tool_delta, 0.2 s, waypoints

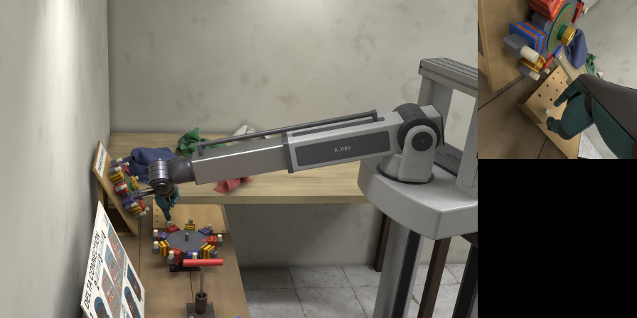R -167 927 1649, 25 97 6, -23 0 97, 9, tips 15 28 122, 15 67 123, 6 36 87, -8 32 78, -18 33 70. Base. Camera 986, 3 40 92, 100 -7 0

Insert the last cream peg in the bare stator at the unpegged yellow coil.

R503500510500499499501t500499500i500500500m500500500r500500499l500499500 B500501500
